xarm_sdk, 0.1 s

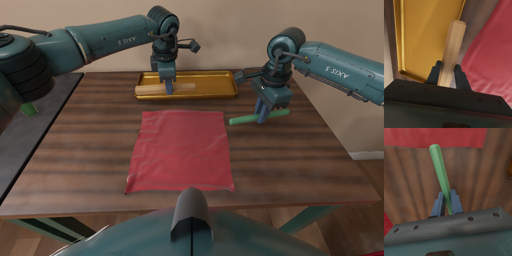R 500 -202 55, -1 0 -100, 97 24 -1, 15. L 621 76 75, 19 4 -98, -97 -11 -19, 32. Base. Head 0 48. Camera 108 0 437, 67 0 -74, 0 -100 0
right.set_servo_cartesian([499.6, -202.0, 54.7, -179.4, 0.0, 103.7])
right.set_gripper_position(116)
left.set_servo_cartesian([620.5, 76.3, 75.0, -168.8, 0.8, -83.3])
left.set_gripper_position(247)
base.move(0.0, 0.0, 0.0)
head.move(0.0, 48.0)

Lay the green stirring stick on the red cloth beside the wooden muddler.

right.set_servo_cartesian([498.5, -206.0, 56.7, -179.9, 0.1, 101.2])
right.set_gripper_position(0)
left.set_servo_cartesian([573.3, 59.5, 73.1, -172.4, 0.7, -84.8])
left.set_gripper_position(1)
base.move(-0.1, 0.0, 0.0)
